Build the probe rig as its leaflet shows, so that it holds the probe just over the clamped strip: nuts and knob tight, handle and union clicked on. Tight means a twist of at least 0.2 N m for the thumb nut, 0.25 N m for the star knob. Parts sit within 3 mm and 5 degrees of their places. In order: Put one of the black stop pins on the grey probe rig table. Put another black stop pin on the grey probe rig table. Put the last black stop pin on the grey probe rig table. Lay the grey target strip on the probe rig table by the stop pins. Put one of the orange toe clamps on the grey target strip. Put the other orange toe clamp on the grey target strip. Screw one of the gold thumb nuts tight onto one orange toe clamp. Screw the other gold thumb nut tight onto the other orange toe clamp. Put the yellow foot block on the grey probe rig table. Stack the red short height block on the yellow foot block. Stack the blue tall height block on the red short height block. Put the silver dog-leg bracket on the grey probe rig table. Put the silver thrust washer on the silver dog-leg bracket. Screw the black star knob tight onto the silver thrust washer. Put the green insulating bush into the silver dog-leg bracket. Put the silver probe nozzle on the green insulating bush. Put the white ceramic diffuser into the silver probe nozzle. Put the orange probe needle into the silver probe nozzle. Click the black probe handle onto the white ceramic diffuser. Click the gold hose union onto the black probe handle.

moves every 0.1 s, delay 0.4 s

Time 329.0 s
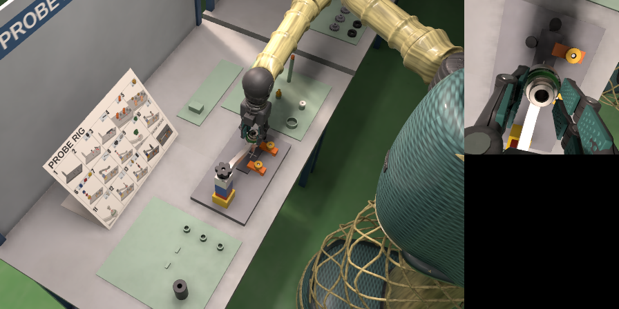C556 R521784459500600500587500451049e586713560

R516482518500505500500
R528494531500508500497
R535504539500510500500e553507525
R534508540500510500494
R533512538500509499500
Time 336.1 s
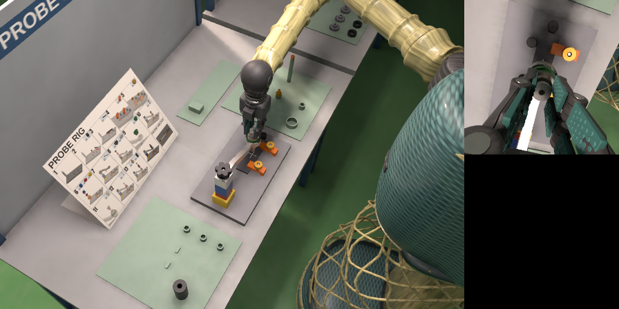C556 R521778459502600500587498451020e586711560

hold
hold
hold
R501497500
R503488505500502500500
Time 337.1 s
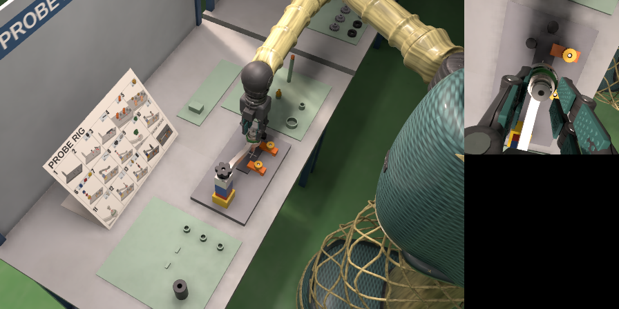C556 R521777460502600500586498450035e587710561

R522494549500512500500e555501517
R522497549501513500500e557501516
R523499549501513500500e554502511
R522498550501512500500e554503509
R522500549500512499500
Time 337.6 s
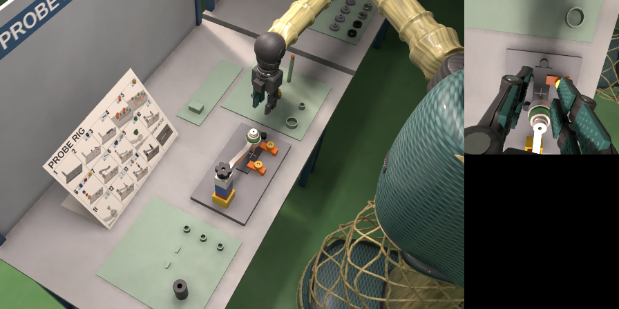C556 R531770482501600499576499435033e611707572

R521500549500512500500
R522502549501512500500
R522502549501512500500
R522504549501512500500
R521506549501512500500
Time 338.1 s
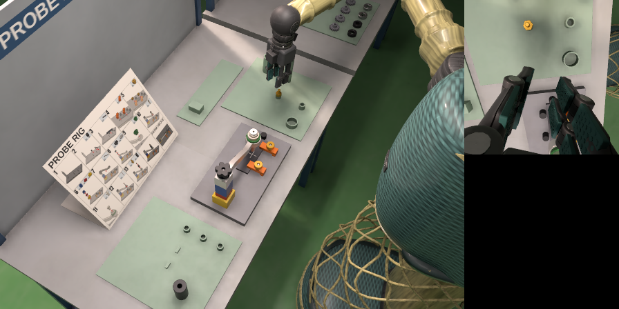C556 R542769509500600499558499419032e642709578

R521509547501512500500
R519512543501511500500
R513515528501508500500
R507517514501505500500
R501511504
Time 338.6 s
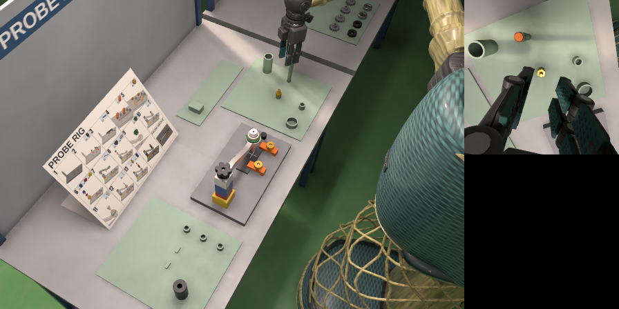C556 R554771536500600499539499408032e668710578

R500504500
hold
hold
hold
hold
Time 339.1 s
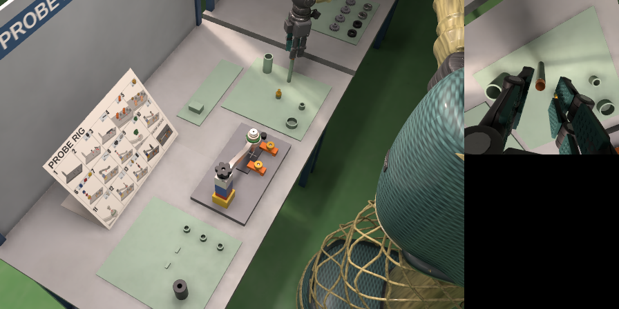C556 R560778550500600500527500404032e678712576

R499499499
R499499498
hold
hold
hold
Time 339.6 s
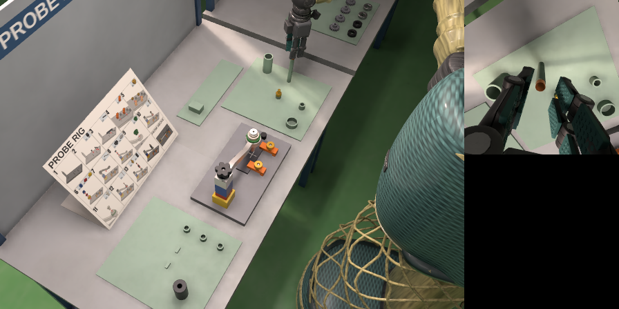C556 R560778550500600500527500404032e678712576

R500506500500500499500
R499513501
R499516501
R499514500
R500508499
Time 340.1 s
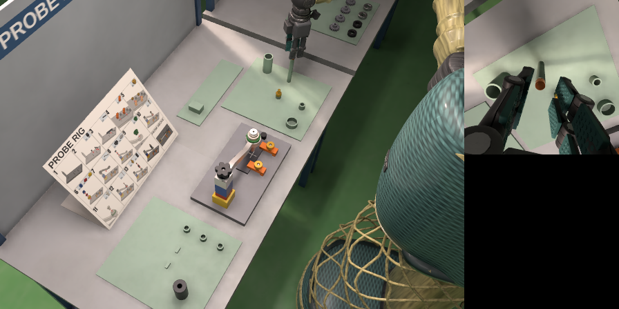C556 R560778550500600500527500404032e678712576

hold
R500500499
R500500499500500500468
hold
hold
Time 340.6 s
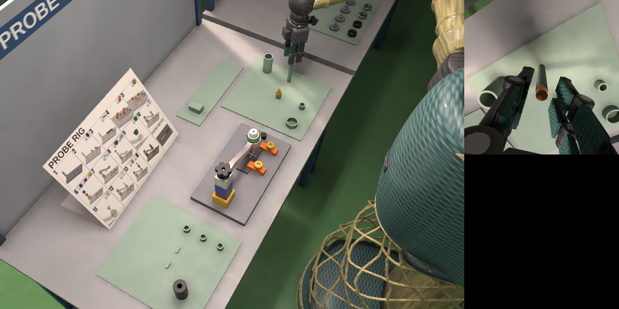C556 R560785550501600500527500404032e676713576

hold
R500498499
R500490499
R500481499
R500475499
R500473500
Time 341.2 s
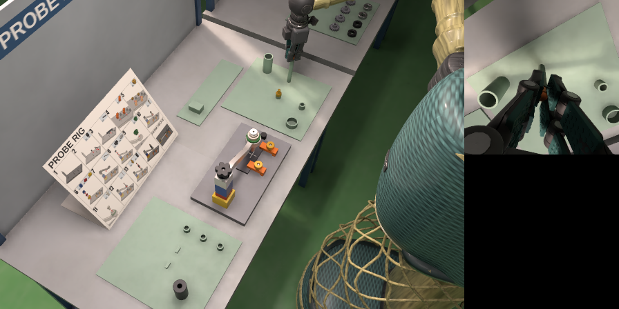C556 R560785550501600500527500404008e676713576

R500473500
R500473499
R500473499
R500472499
R500473499
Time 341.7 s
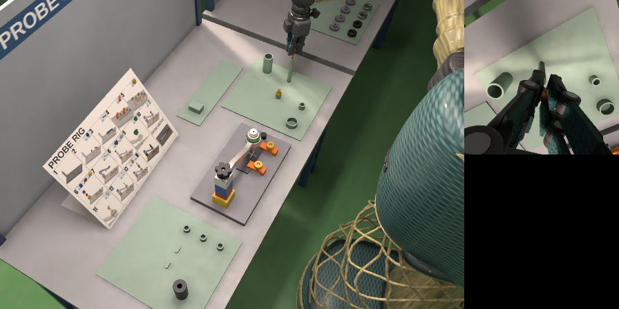C556 R560776550500600500527500404007e677712576

R499472498
R496470490500497500500
R491468480500494500500e483495504
R485473466500491500500e471494504
R481481455500489499500e463493505
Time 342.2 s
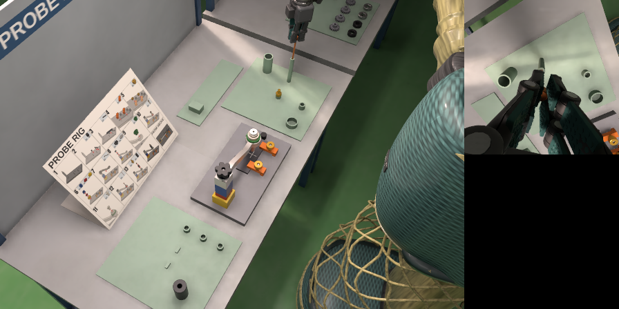C556 R560761550500600500527500404007e677710576

R478485450500488500500
R478487450499488500500
R479488450499488500500
R478490450499488500500
R477491450500488500500e450491497
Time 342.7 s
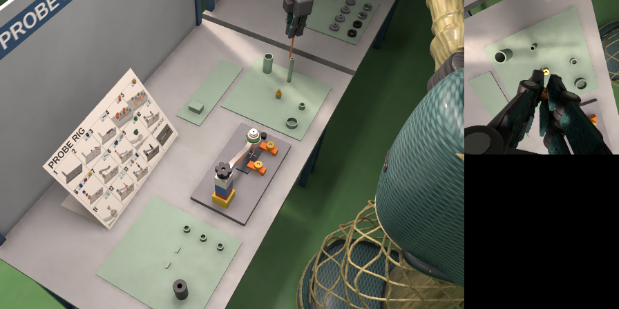C556 R554747537500600501538501408007e666707578

R478492449500487500500
R479493449499488500500
R478493450499488501500
R478494450499488501500e449490487
R478496449499488500500e446494484
